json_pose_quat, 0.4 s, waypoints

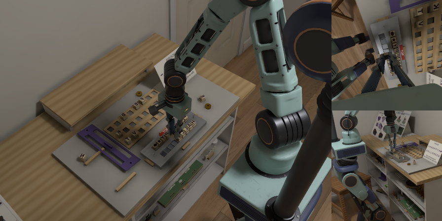R 364 40 102, 1 0 -100, 100 0 1, 15. Base. Camera -126 626 1095, 44 -49 -76, -76 -65 -2
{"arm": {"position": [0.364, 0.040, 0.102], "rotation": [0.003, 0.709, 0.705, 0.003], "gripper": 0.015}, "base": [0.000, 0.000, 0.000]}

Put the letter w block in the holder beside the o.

{"arm": {"position": [0.364, 0.039, 0.096], "rotation": [0.003, 0.709, 0.706, 0.002], "gripper": 0.008}}
